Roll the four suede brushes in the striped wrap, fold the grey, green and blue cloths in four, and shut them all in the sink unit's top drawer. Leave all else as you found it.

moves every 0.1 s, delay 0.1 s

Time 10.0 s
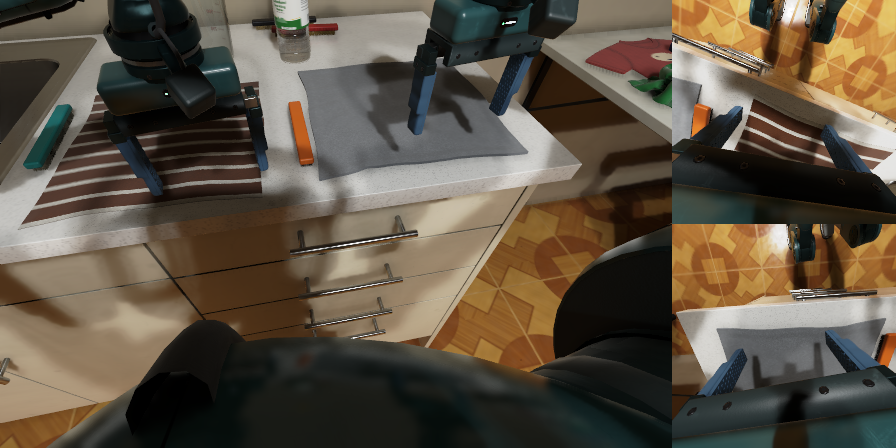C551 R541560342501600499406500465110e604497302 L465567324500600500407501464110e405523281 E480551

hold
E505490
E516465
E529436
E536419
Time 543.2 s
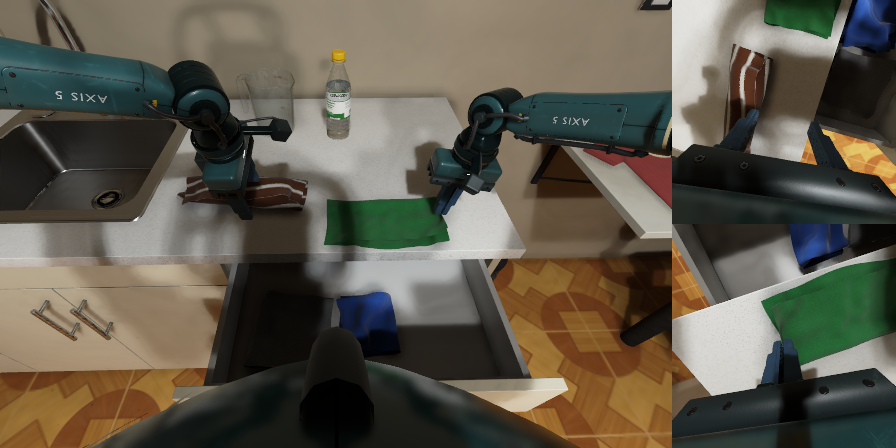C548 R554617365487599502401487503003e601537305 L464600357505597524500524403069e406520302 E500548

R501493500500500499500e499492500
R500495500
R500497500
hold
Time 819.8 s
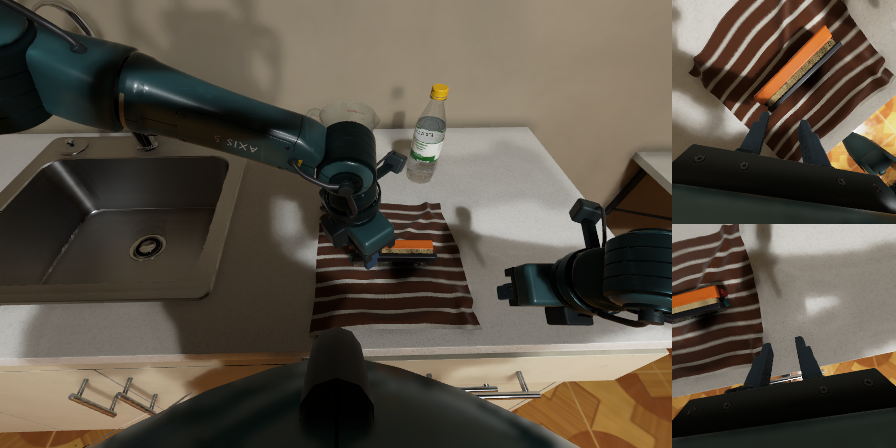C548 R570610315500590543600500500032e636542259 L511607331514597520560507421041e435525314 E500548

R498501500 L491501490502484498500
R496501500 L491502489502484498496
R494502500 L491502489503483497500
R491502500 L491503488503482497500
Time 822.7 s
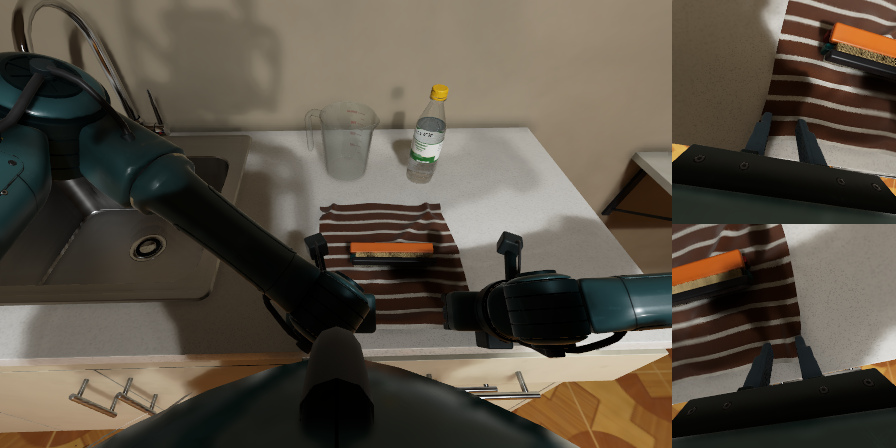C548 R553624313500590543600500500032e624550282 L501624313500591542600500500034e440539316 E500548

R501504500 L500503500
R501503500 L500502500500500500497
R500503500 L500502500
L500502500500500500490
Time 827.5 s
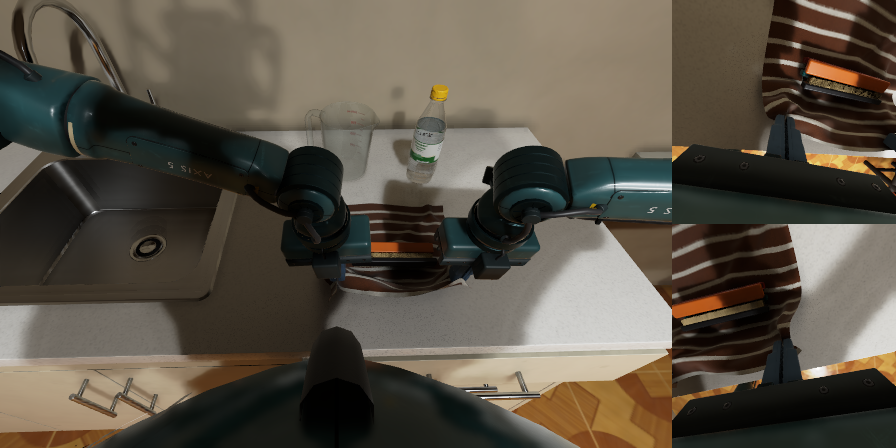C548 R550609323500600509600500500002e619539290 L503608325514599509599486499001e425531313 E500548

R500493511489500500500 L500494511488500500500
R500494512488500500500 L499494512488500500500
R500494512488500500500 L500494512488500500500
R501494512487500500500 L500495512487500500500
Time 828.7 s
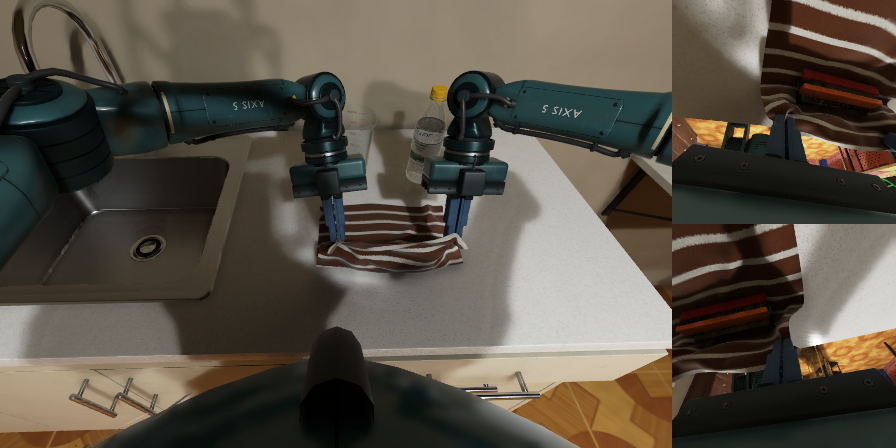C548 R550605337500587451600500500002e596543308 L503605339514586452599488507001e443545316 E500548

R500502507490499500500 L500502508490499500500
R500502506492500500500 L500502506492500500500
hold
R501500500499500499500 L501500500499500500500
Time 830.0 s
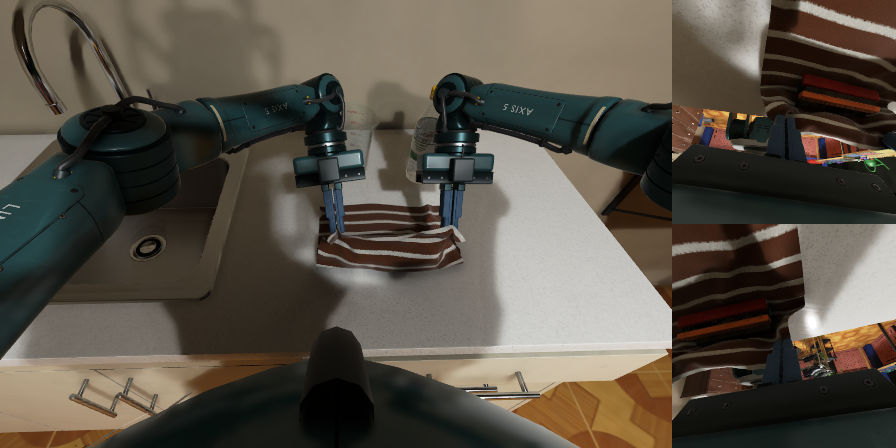C548 R550606341500579439600500500002e588546312 L503606342514578439599489509001e453549315 E500548

R501502506 L500503506
R501503506 L499503506
R500503506 L500503506
R501503506 L500504507
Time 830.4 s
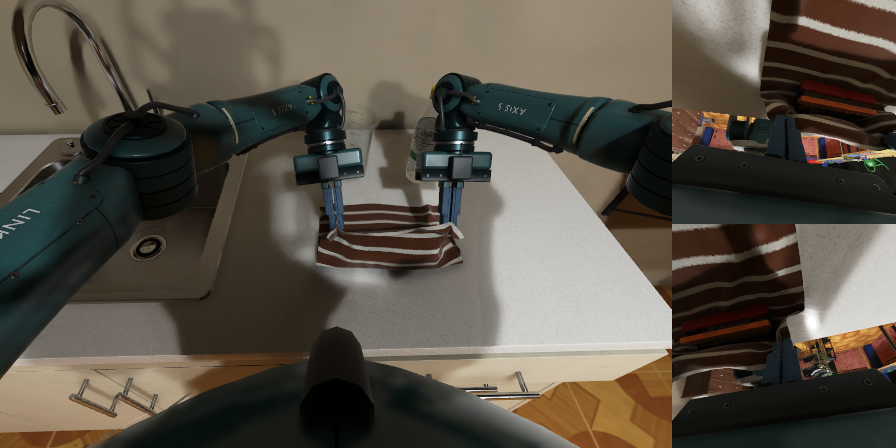C548 R550607344500579439600500500002e585547312 L503607346514578439599489509001e459550314 E500548

R501504506 L500504506
R500504506502500500500 L500504506502500500500
R500505506503500500500 L500504506503500500500
R500505506504500500500 L499505506504500500500
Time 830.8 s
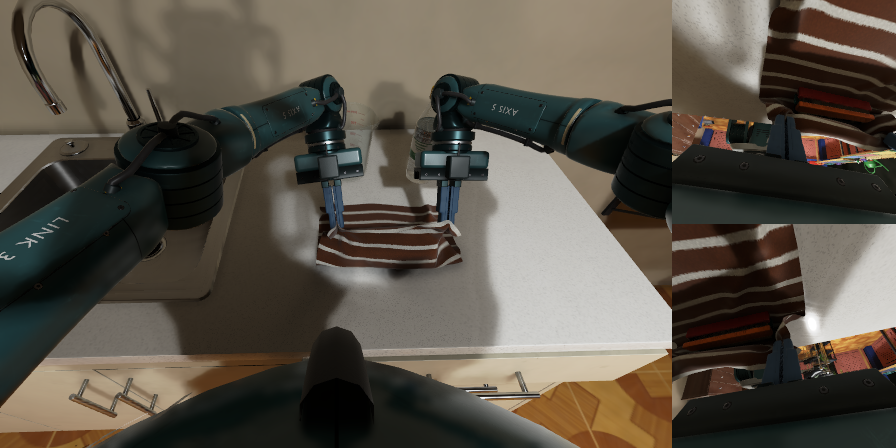C548 R551609346500580440600500500002e582548313 L502609348514579441599489509001e465552313 E500548

R500505506505500500500 L500505506505500500500
R500504505504500500500 L500504505504500500500
R500503504503500500500 L500503504503500500500
R500502502 L501502502502500500500
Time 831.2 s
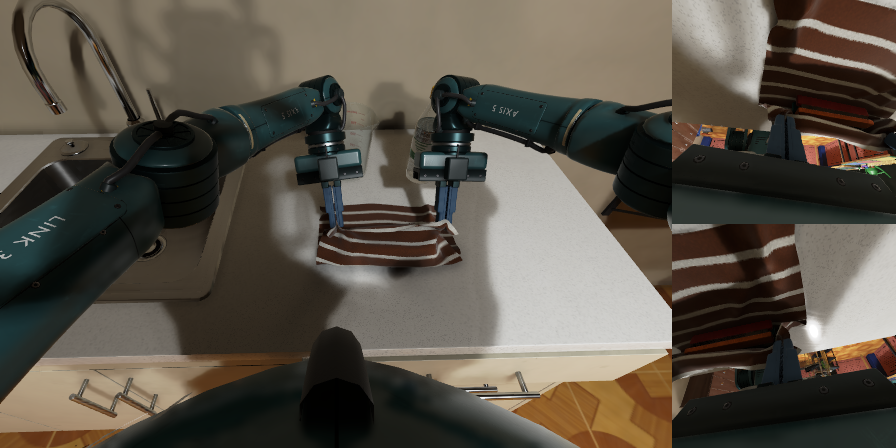C548 R550611349500584445600500501002e583548313 L502611350514583446599489508001e463551313 E500548

hold
L500500501
hold
hold
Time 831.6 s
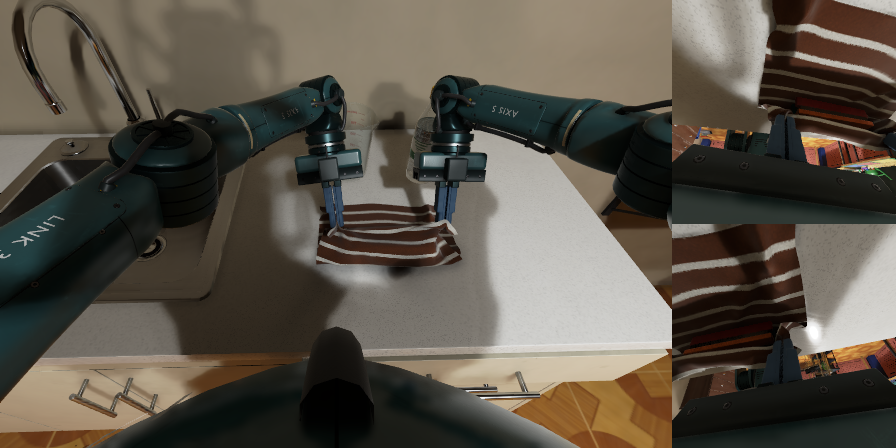C548 R551611349500584445600500501002e583548313 L502611350514583446599488508001e463551313 E500548

hold
R500502501501500500500 L500501501
R501503502502500500500 L500503502501500500500
R502504503502500500500 L499505502503500500500
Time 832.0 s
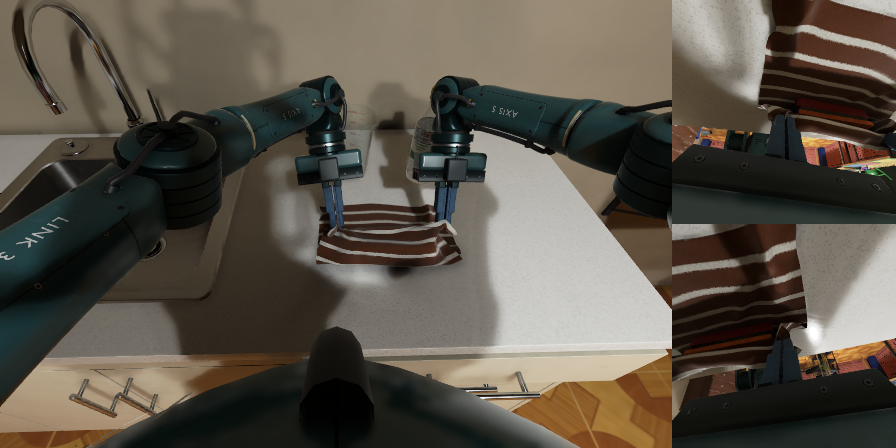C548 R551612349500585447600500501002e583548313 L502612351514583447599488508001e464552313 E500548

R501505504503500500500 L499506503503500500500
R500506504503500500500 L499505504503500500500
R501506503503500500500 L500505504503500500500
R501504502 L499504503
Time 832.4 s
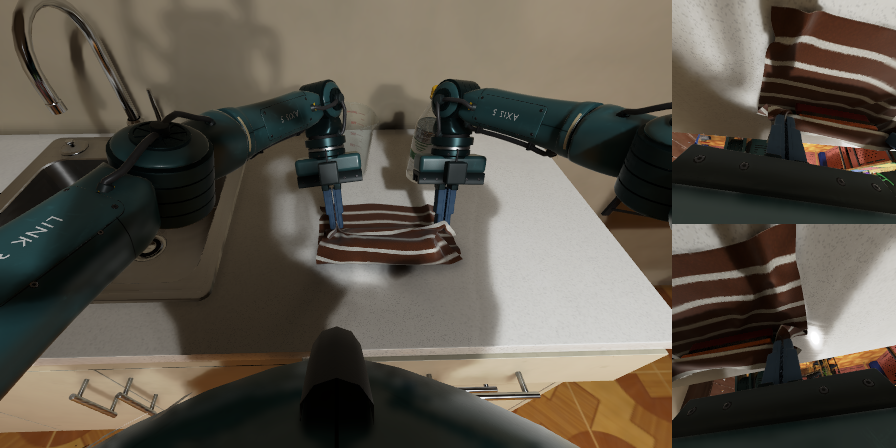C548 R551614351500587450600500500002e584548313 L502614352514586451599488507001e461552314 E500548

R501503502502500500500 L499504502502500500500
R500502502
hold
hold
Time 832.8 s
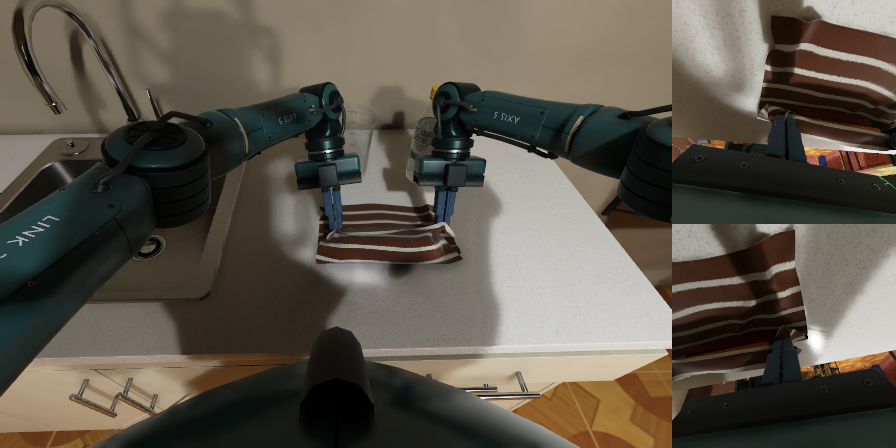C548 R551615351500588452600500500002e584548313 L502615353514587452599488507001e460552314 E500548

hold
R500500500500500500510 L499500500500500500510
R501500500
L499500500
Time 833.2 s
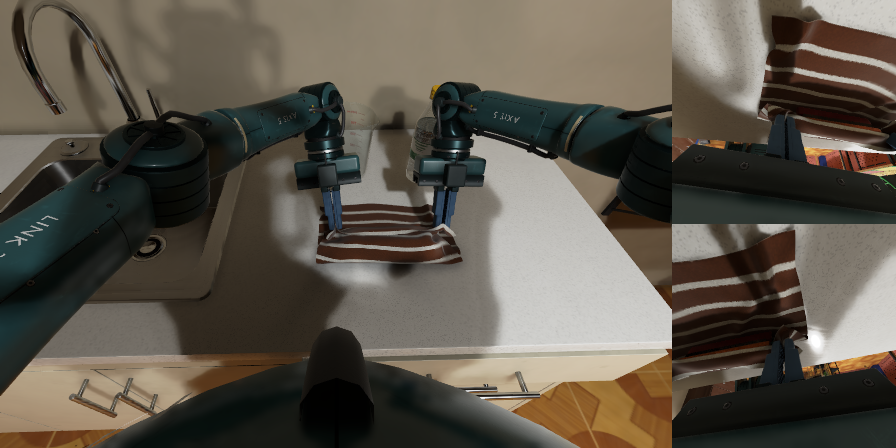C548 R551615351500588452600500500012e584548312 L502615353514587452599488507011e460552314 E500548

R502500500500500500507 L499500500500500500508
L498500500
R502500500500500500503 L498500501500500500503
R502500503502500500500 L499500503502500500500
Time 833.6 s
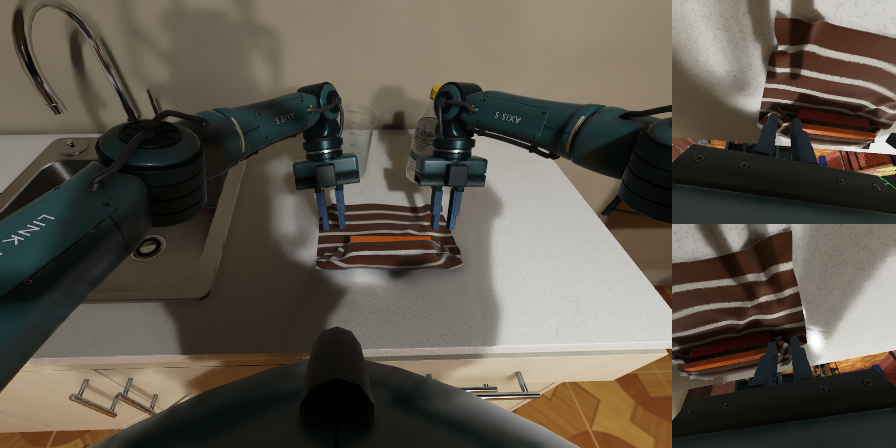C548 R552615351500588452600500500022e585548312 L501615353514587452599488507022e459552314 E500548

R502500507505500500500 L500500507505500501500
R501499513510500500500 L499500513511501502500
R501499518515500500504 L499500517515501502504
R501500518516500500500 L499500518515501502500
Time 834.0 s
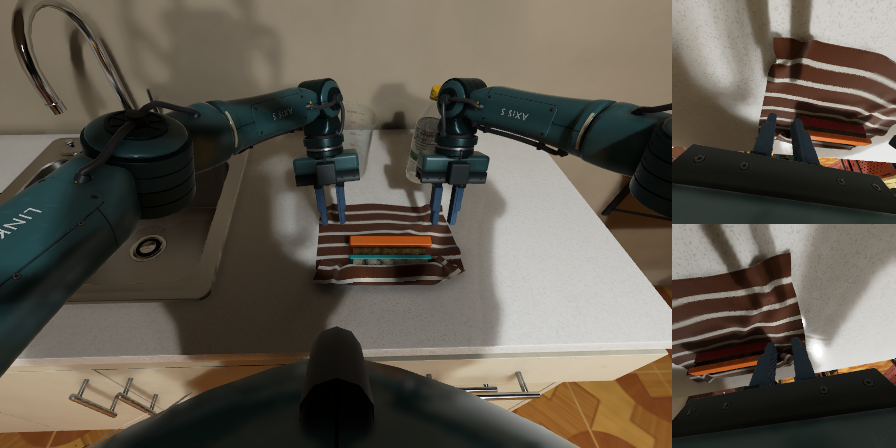C548 R553615358500595468600500501026e588546311 L500615359511594468599490504026e455548315 E500548

R501501517516500500503 L499501518513501502500
R500502517516501500500 L500502517513500502500
R500503518516501500500 L501502517513500502505
R500502516515500500500e510495496 L501502515512500502500
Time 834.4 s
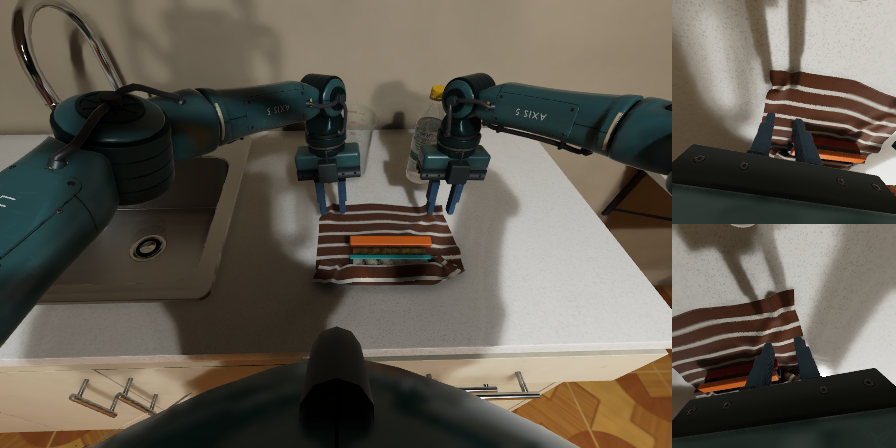C548 R553616365500600492600500500029e593544309 L500616366507599487600493501031e452545316 E500548

R500501515514499500503e509495496 L501502514511500501500
R500501513512500500500e507496497 L501502512509500501500
R500501509509500500500 L500501509507500501500e500494501
R500501505505500500500 L501501504e501494500
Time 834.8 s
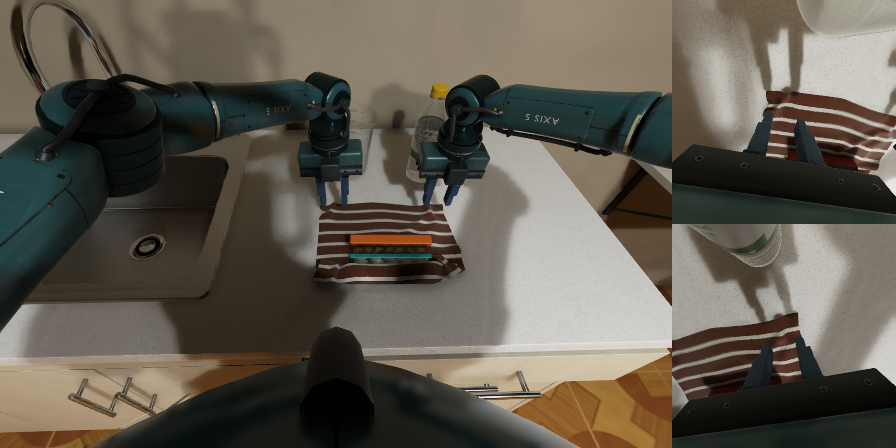C548 R553615370500600507600500501032e597541308 L501616371505600499600495501031e451542316 E500548

Le500500500
L500501500
hold
R500499500
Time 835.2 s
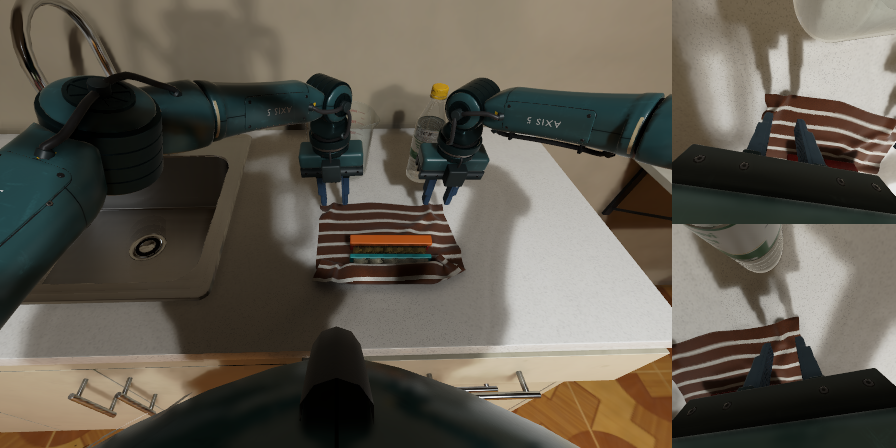C548 R553616370500600508600500500032e597541308 L501616371505600500600495501031e451543316 E500548

hold
R502498498500500502500 L497498498500500498500
R506495494500500505500 L493495494500500495500
R510491490500500509497 L490491489500500492500
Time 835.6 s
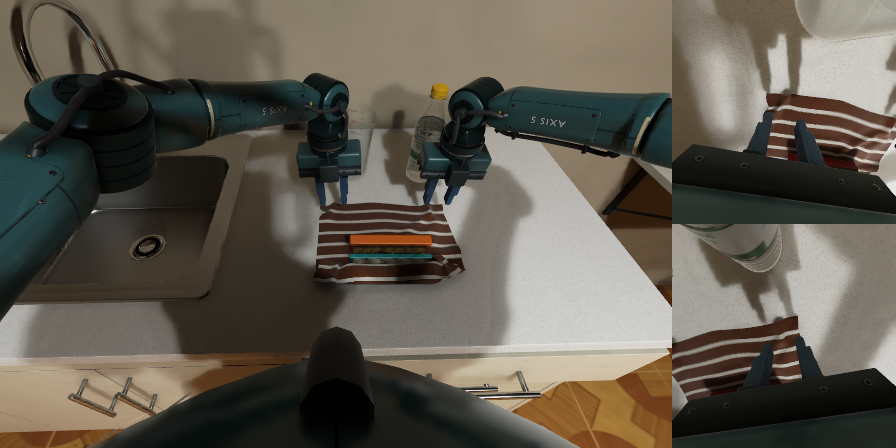C548 R554615369496600508600504500032e600541306 L499615370509600500600491501031e446541316 E500548

R513488487499499512500 L488489486500500490500
R515489485498499513500 L486489484500500488497
R515490483498499514500 L486490482499500486500
R513493481499499515500 L486492481499500485500
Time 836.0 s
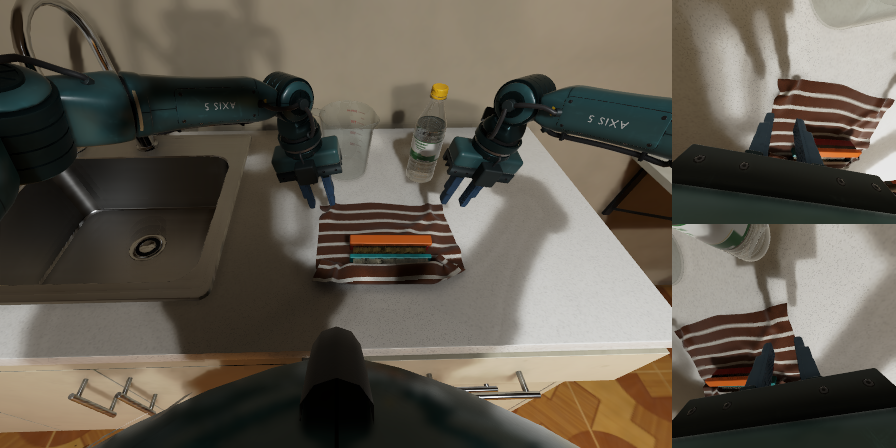C548 R561609362474596506597526501029e613542297 L493609362530596500596470501028e426539313 E500548

R512496480499499515500 L488496480500501486500
R512500478498499516497 L489500477499501485500
R512501476498500517500 L490502474499500484500
R511503473499500518500 L489503472499500483497
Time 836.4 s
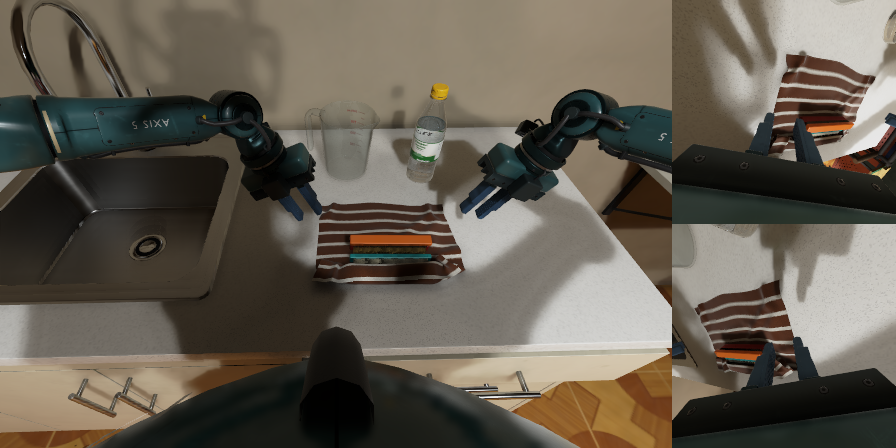C548 R566609353454589504589546501026e623546284 L489609353548588500588452500028e407543305 E500548

R510503472499499518500 L491503472500500483500
R509504474498499517500 L493504475500500484500
R507505478499499514500 L496505479499500486500
R504506482499499512497 L499506482499500489500
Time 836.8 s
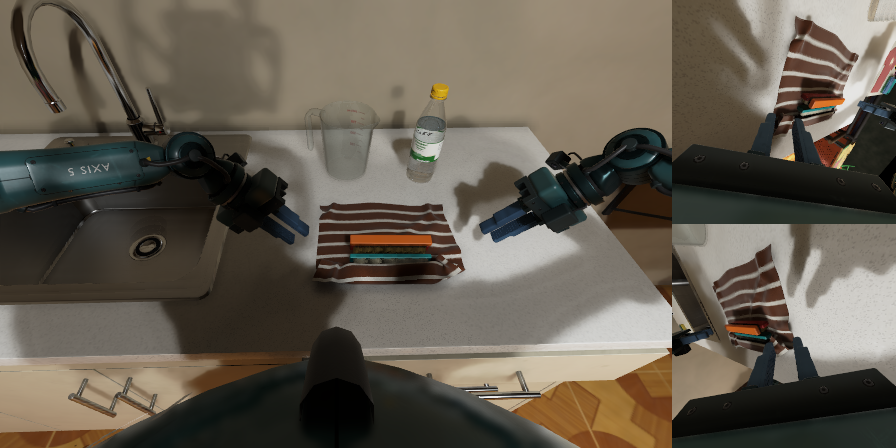C548 R569611341433574502574567501026e630549272 L485611342568574501574432500025e393551294 E500548

R501507486499499509500 L502506486500500491500
R499509488499500507500 L502508488500500492497
R497509489499500507500 L501509490500500494500
R497508491499499506500 L502508492500500495500
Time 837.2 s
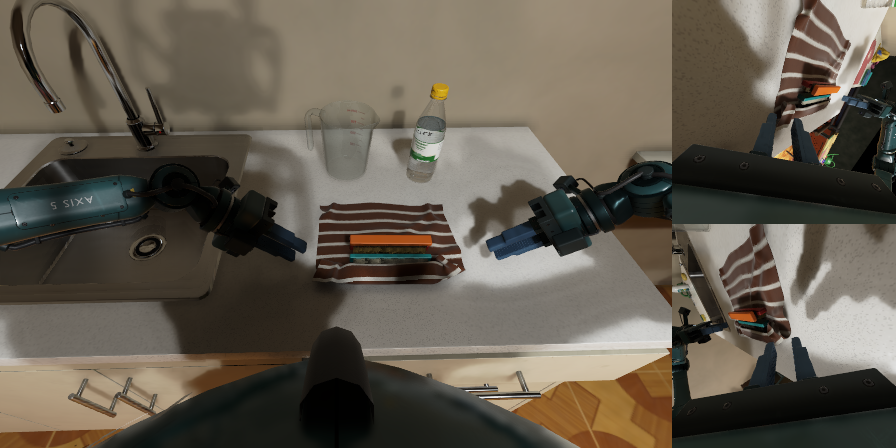C548 R569614336424565500565576500023e632552268 L486614336576565501565424500022e390557289 E500548

R498507494500500504500 L502507494499500496500
R498505496500500502500 L501505496499500497500
R499502498
hold
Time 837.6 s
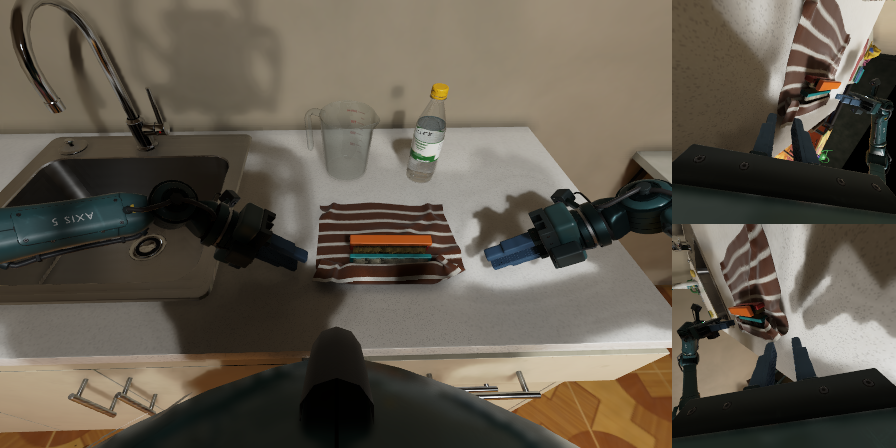C548 R568616334421562500562579500023e632553267 L487616334579562501562421501022e389559288 E500548

hold
R499500499502498499500 L501500499502502502500e501494503
R499498499504496497500 L501499498505505504500
R499497499505494495500 L501498497506506505500
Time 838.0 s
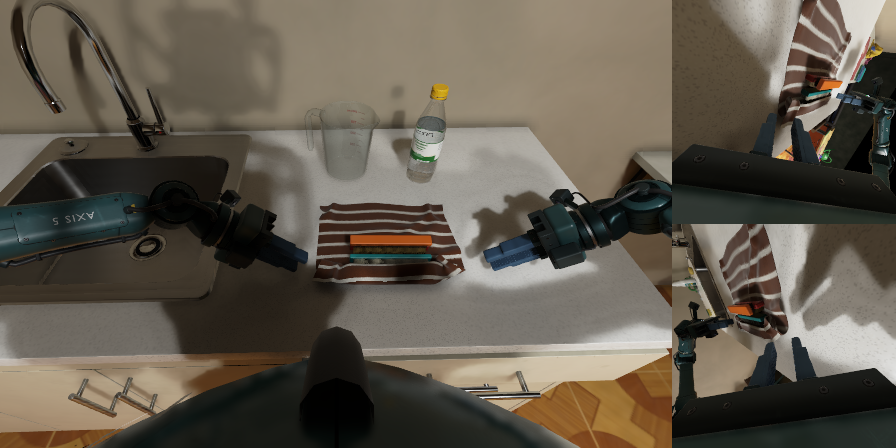C548 R568616333423564499564577506023e632553267 L487616333576565500565424494022e390558289 E500548

R499497498506493494500 L500499497507506507500
R498497498507493494500 L500497497508507507500
R498497498507492493503 L501497496509507508500
R498496498508491492500 L501497496509508509500
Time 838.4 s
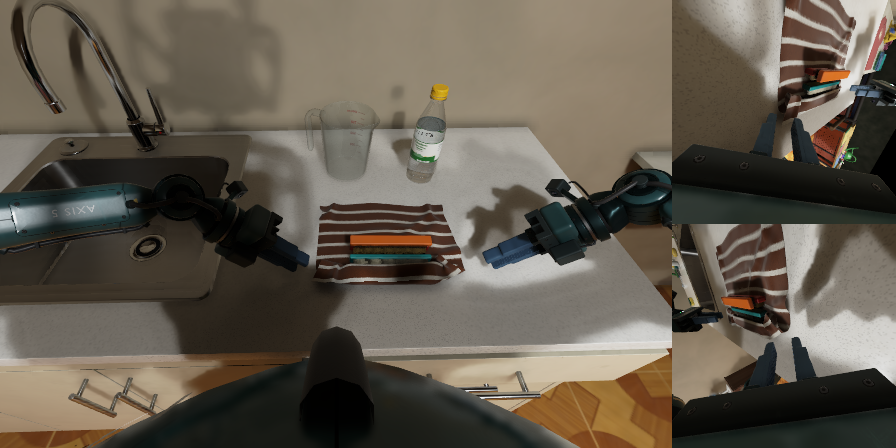C548 R567615333429571498569570520025e632551267 L487615332570572501571432480022e391553291 E500548

R498495498509491492500 L501497496510509509500
R498496498509491492500 L501498496510509509500
R498496498509490491500 L501497496511509510500
R498496497509489491500 L501497496511510510500
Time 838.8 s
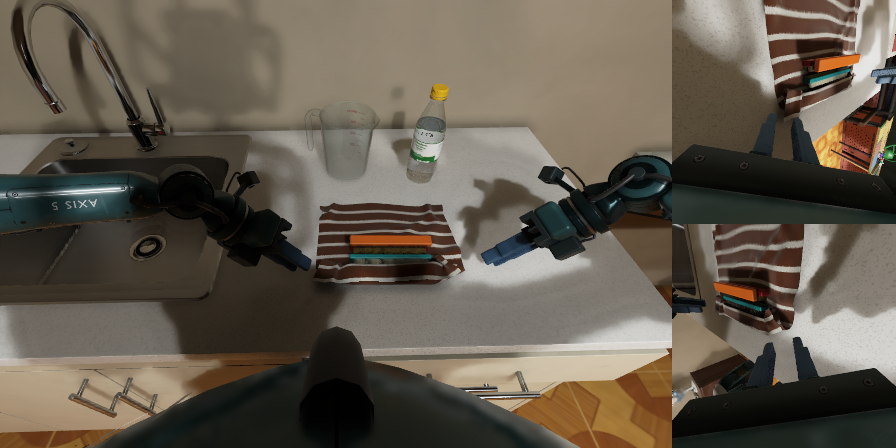C548 R566613332441580499573554542026e632549267 L488614330557582505576450458022e393548294 E500548

R497496498509489491503 L501497496511510510500
R497497498510489491500 L501498497511510510500
R497497498510489491500 L501497497511510510500
R498497498509490491500 L501498496511509510500
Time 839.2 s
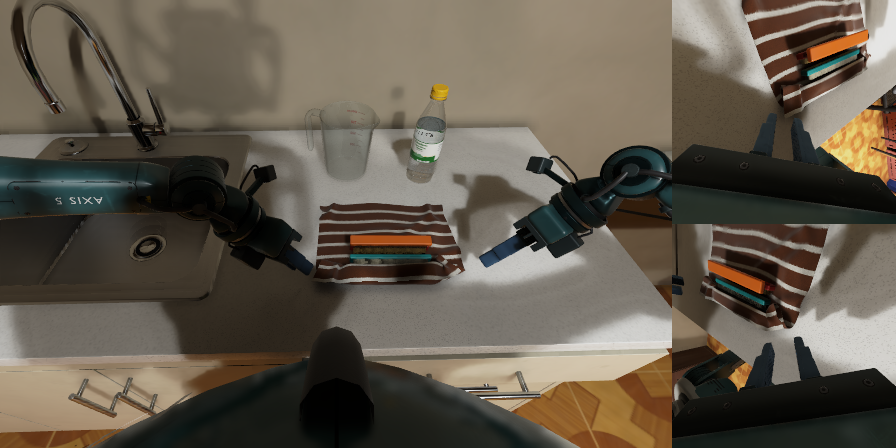C548 R565611331452588503570536561029e632548267 L488613329545589511574470439022e396543298 E500548

R497498498509490492500 L502498497511509510500
R497499498509490492500 L502499497510509510500
R497499498509490492500 L502500497510509509500e513490509
R496500498509491492500 L502500498510509509500
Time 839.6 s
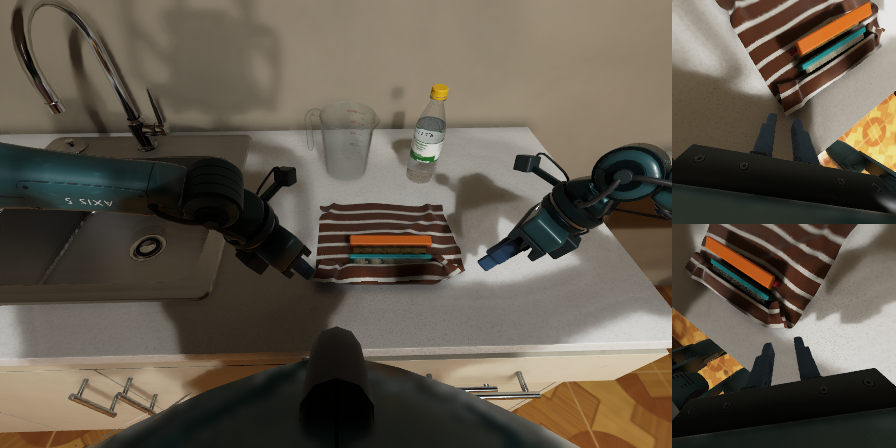C548 R564611330463592509563518575029e632547268 L489612327534592520567492426022e400539301 E500548

R496501498509491492500 L503500498510509509500
R495502499509490492500 L503502498511509509500
R495503498509489491500 L503503498511510510500
R495504498509489491500e498498505 L504504497511510511500
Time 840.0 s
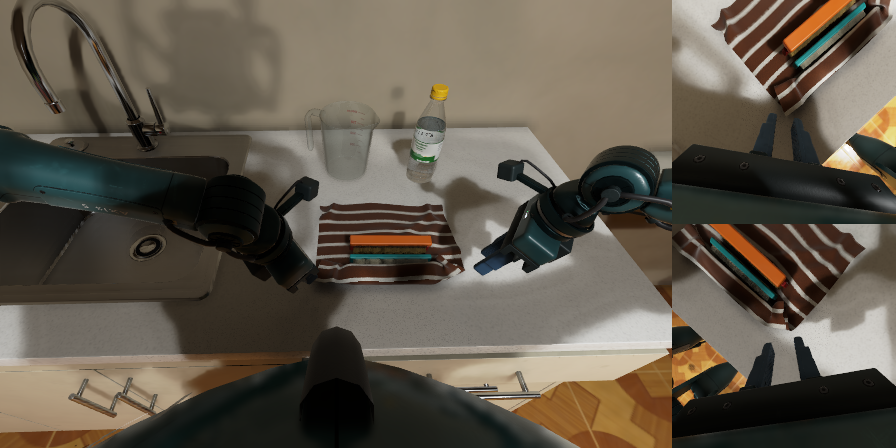C548 R562612329472594516553501585029e632547269 L490613327525592530557511418022e407537305 E500548

R494504498510489491500e498498505 L505504497511510511500
R493504498510489491500 L505504498511510510500
R494505497510490491500 L505504498512510510500
R494505497510490491500 L505504498512510510500
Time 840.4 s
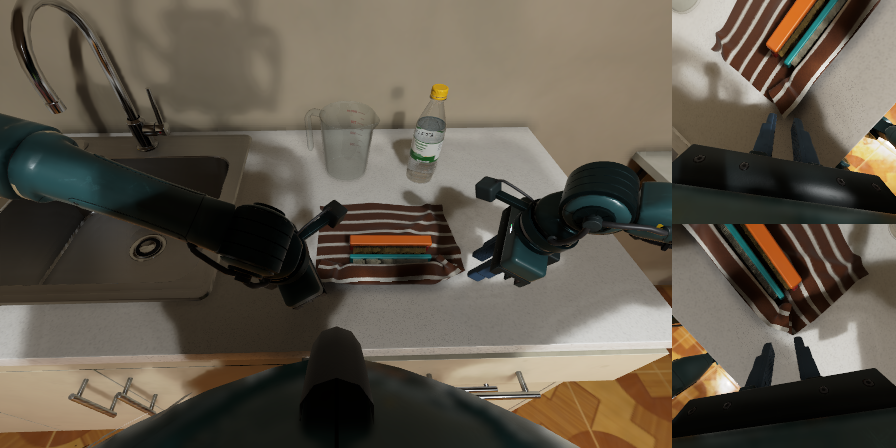C548 R560614328481594527537481591029e631547271 L493615325515589543540534415022e416537310 E500548

R494504498509490491500 L506504498511510510500
R493505498509490491500 L506505498510510510500
R493505498509490492500 L505504498510509509500
R494504498508491493500 L505504498510508508500
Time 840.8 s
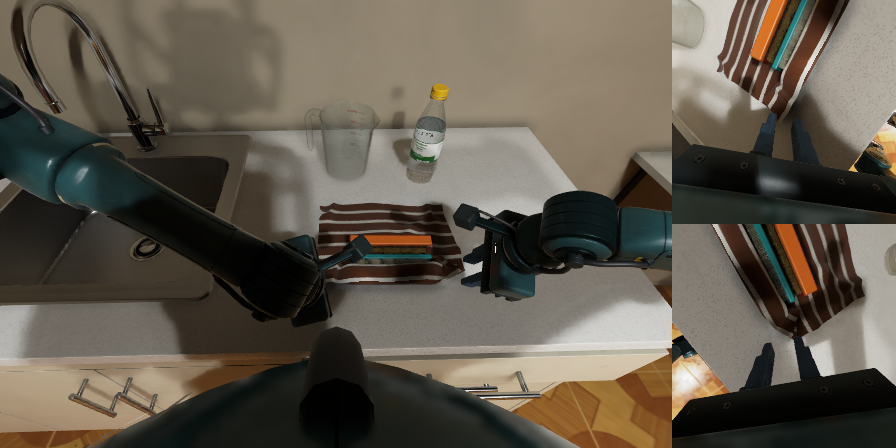C548 R557616327488591539519464591029e629549274 L495617325510583555521553418022e426537313 E500548

R495504498507492493500 L505504498509507508500e523498506
R495504498507493493500 L505503499507507507500e521497504
R495503499506494495500 L504503499506506506500
R496503499505494496500 L503503499506505505500
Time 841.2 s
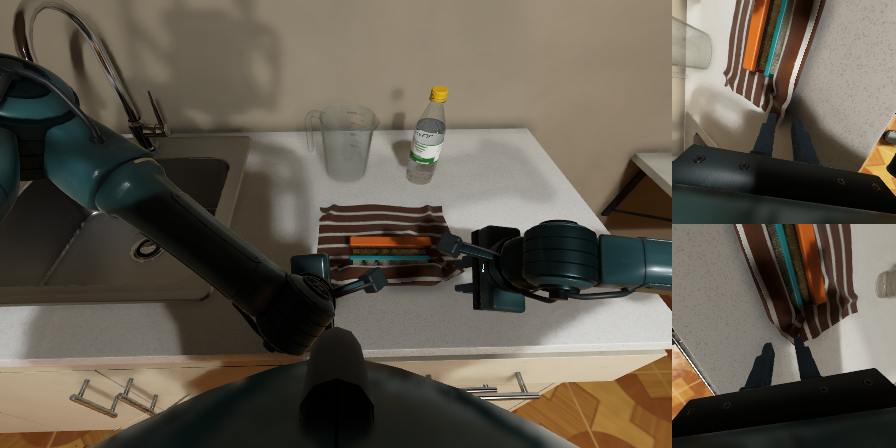C548 R554617327492587548504452588029e628551276 L497619324507576565504565424022e435537315 E500548

R497501499504496496500 L503501499505504504500
R499501499502498498500
hold
R500500500 L500500500500500500500
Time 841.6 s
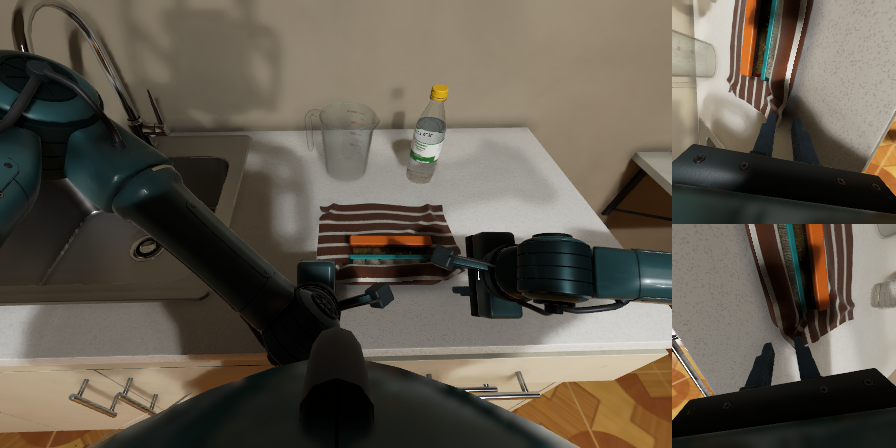C548 R554618326493586550500450587029e627552277 L498619324507574567500567426022e438538316 E500548

hold
R500500500499499500500
R500500501498496500500 L500501501
R501501502497493499503 L500501502
R502502503495490499500 L500502503
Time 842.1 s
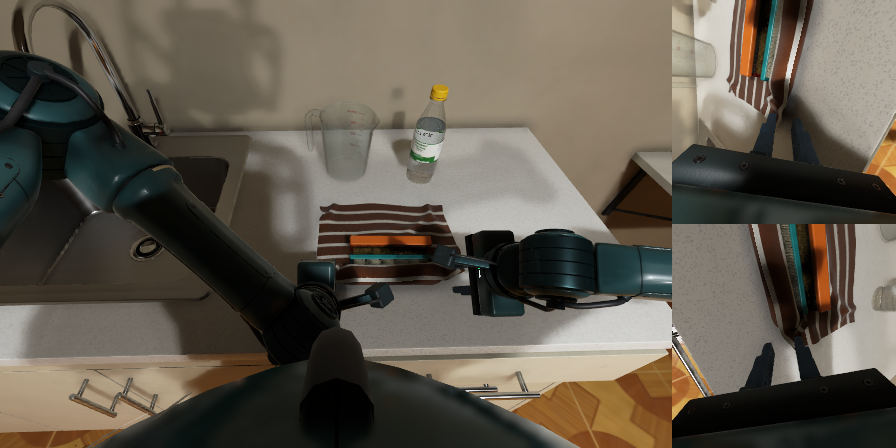C548 R554618327490588547495452588031e628551276 L498619324507574567500567426022e438538316 E500548

R502502503493487499500 L500503504
R501502503493486499500 L500503504499500500500
R501502503493487499500 L500503504
R501502503493489499500 L500502504
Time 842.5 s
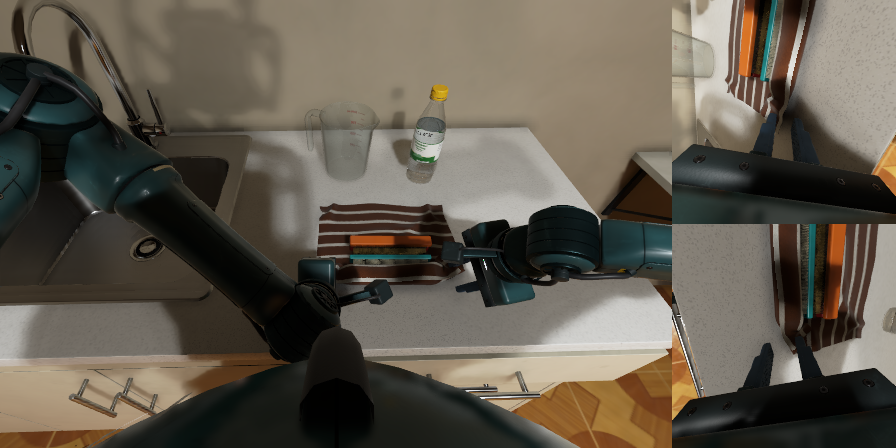C548 R554619328484592535476462589032e628548276 L498621326507575566500566425022e438539316 E500548

R501502503494491499500 L500502504499500500500
R501503502494495498500 L500502505
R500503501495498498500 L500501505499500500500
R499504501496499498500e495498509 L500500505498500500500
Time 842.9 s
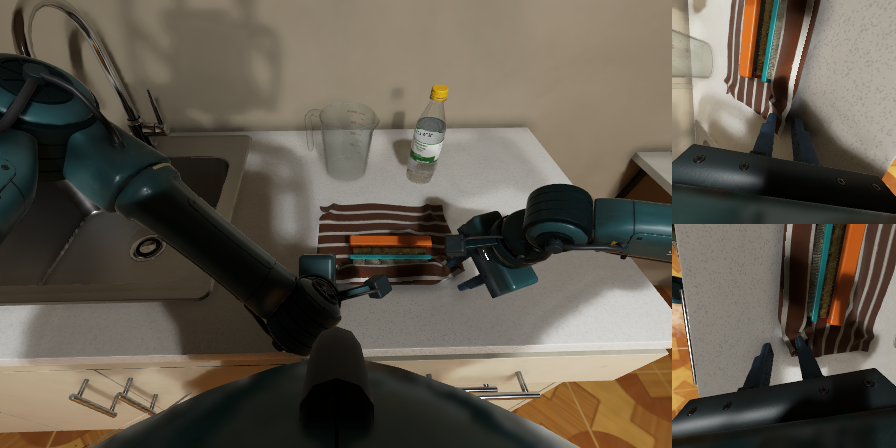C548 R555620329483595525467471590032e627548279 L498621328507575565500565424022e437538315 E500548

R500505501496500498500e495497509 L500500507498500500500
R501505501496500499500 L500500507498500500500
R500505501496500499500 L500500506498500500500
R500504500497500499500 L500501505498500500500
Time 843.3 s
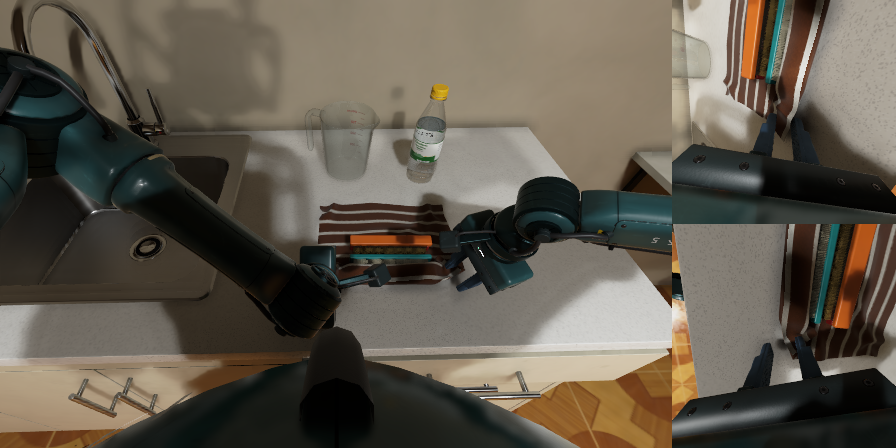C548 R555622329486597518466478591032e625547282 L498621331507578563500563422022e435537315 E500548

R500503501498501499500 L500501504498500500500
R500502500
R500501500
hold
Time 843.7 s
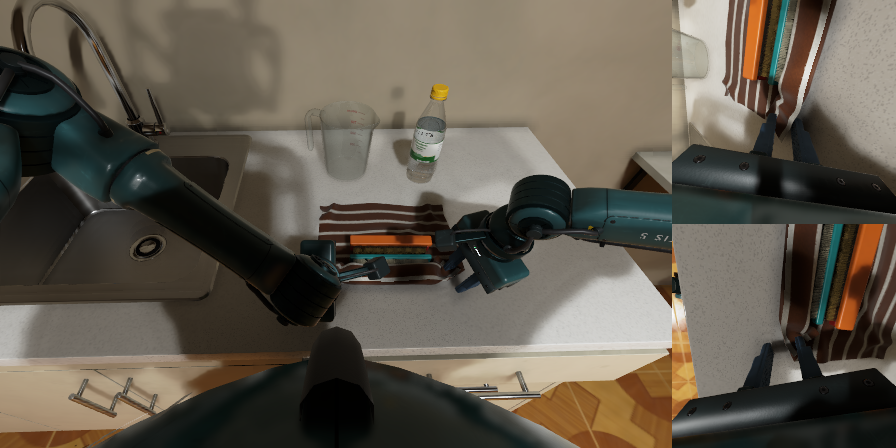C548 R555623329486598517467479592032e624547283 L498621332507579561500562421022e434537315 E500548

L500500500
R500500500500500500496
R500500499501500500500 L500500501497500500500
R501500498502500501496 L500501502494500500500
R501500498502500501500 L499501502494500500500
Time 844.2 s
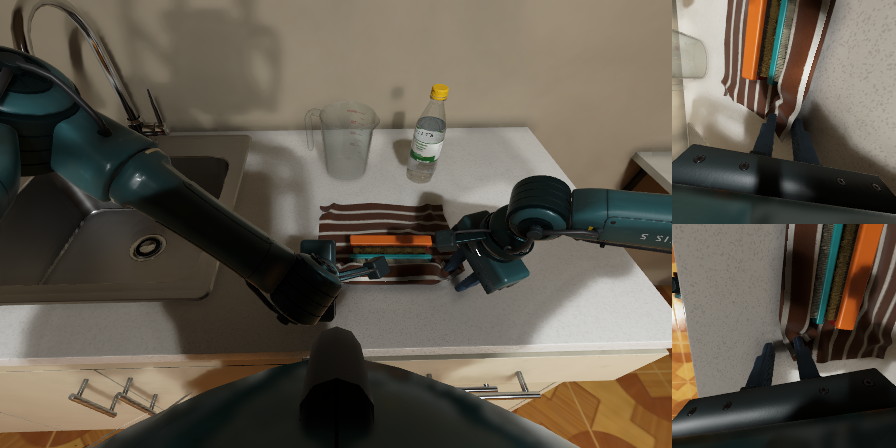C548 R555623329486597518467478592024e625547282 L498622332507581558500558419022e434536315 E500548

R500500498502499501496 L500501502494500500500
R501500498503500501500 L500501502493500500500
R501500497504500501496 L500501501493500500497
R501500497505500502500 L500501500496500500495
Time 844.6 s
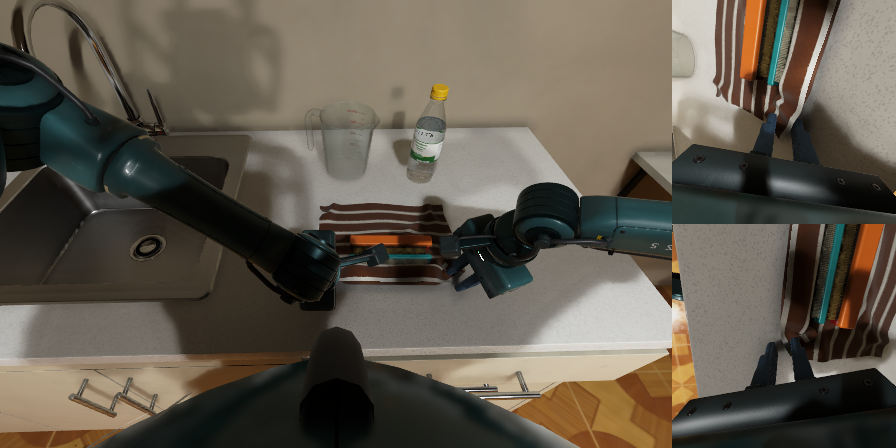C548 R555623328485596522467474591016e626548280 L498622333507586551500551414021e432534314 E500548

R501500498506500502496 L500501499499500500493
R501500498507500502500 L500501498
R501500498508500503497 L500501497500500500497
R501500498509500503500 L500501496501500500500
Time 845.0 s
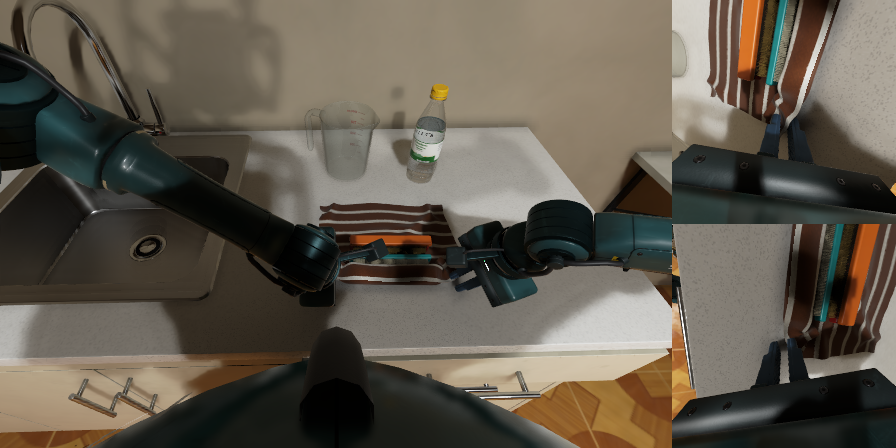C548 R556623327481593531468464588008e629549275 L498622332507587549501549413008e432535314 E500548

R501500498509500503500 L500501496502500500497
R501500497507500503500 L500501497502500500500
R501500498506500503497 L500501498502500500497
R500500499505500502500 L500501497502500500500
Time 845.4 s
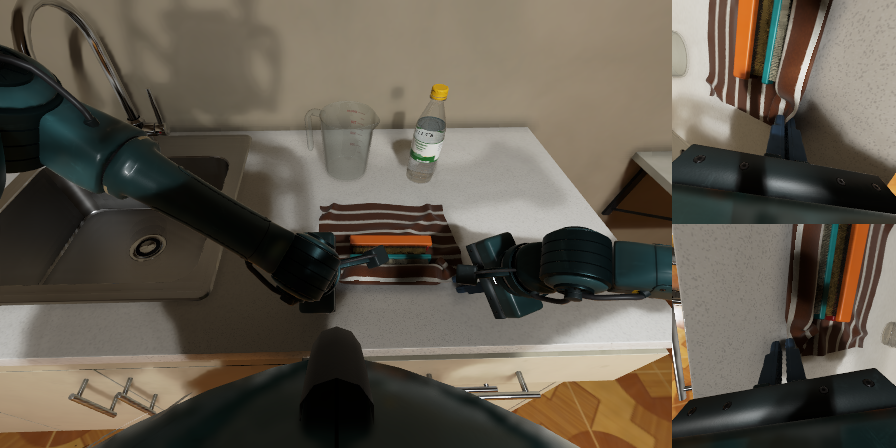C548 R556623326476587544470451582000e631550269 L498623331507586551500551414001e432536315 E500548

L500501497502500500500
R500500500501500500500 L500501498501500500504e504499500
Re500499500
hold
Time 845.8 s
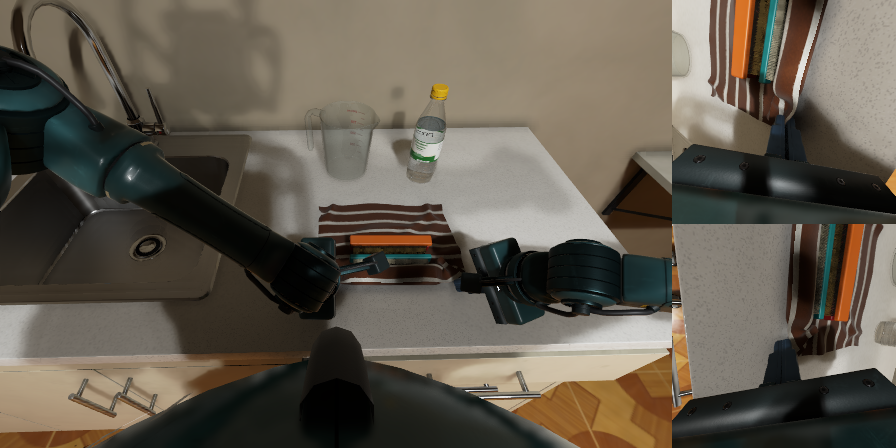C548 R556622326476586546470449581000e632550268 L498623330507585553501553415001e433535315 E500548

hold
hold
hold
hold
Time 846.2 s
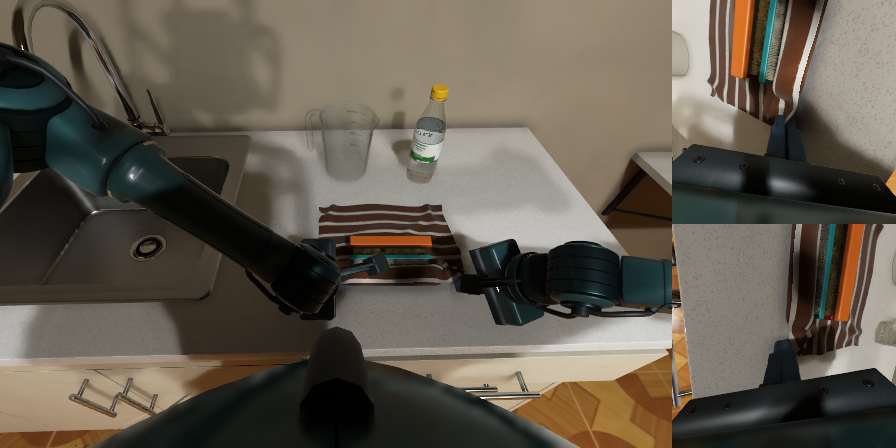C548 R556623326476586546470449581000e632550268 L498623330507585553501553415001e433535315 E500548

hold
R500499499500500500506 L500497499
R500499499501500500509 L500494498
R499498498501500501500 L499492497499500500500
R499498498501500501503 L499490497
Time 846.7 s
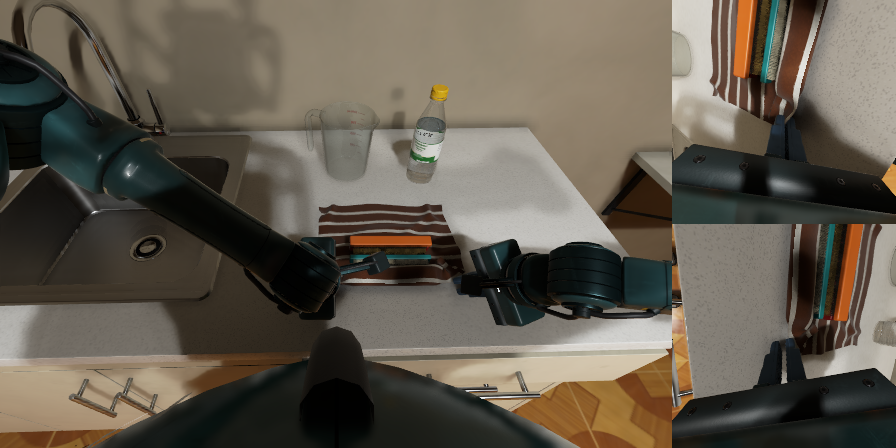C548 R556623326475585547471448580011e632550267 L498620329507585552501552415001e433534315 E500548

R499498498502500500500 L500489497498500500500
R499498498502500500505 L500489497
R499498499502501501500 L500489497498500500500
R499499500502502501505 L499488497497500500500
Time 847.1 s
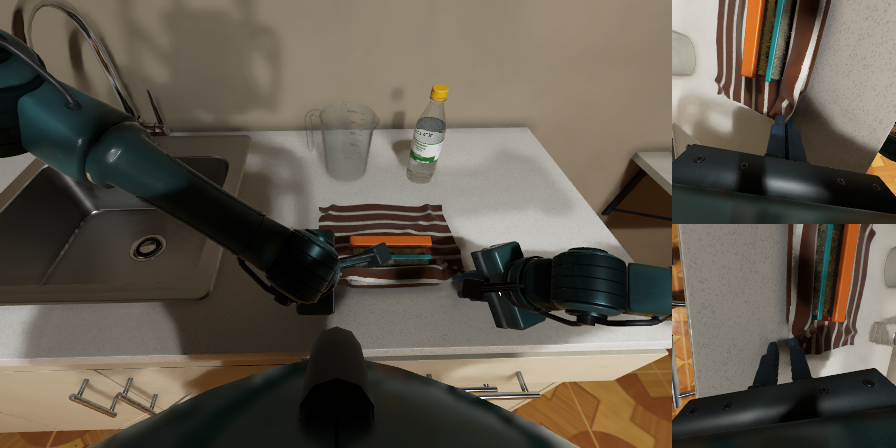C548 R555622325475583550472445579020e632550266 L498615328507587549501549413001e431530314 E500548

R498499501502503501500 L499487497495500501500
R497498501502505500504 L500487497494500501500
R497498501501506500500 L500487497494500500500
R498499501501506501503 L500488497495500500500
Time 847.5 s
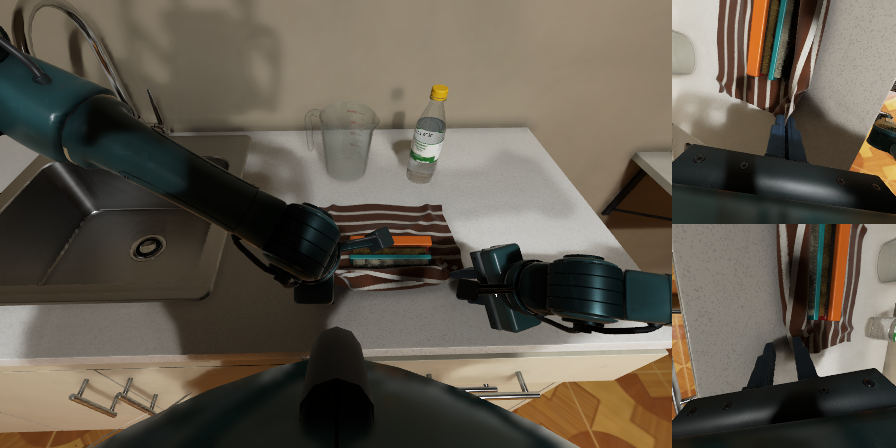C548 R554621325478582553479443579028e632551268 L498609326507591542500542409001e429525313 E500548

R498499501502505501500 L499490497495500500500
R499499500502504500500 L500492498496500500500
hold
R499500500500501500500 L500499500
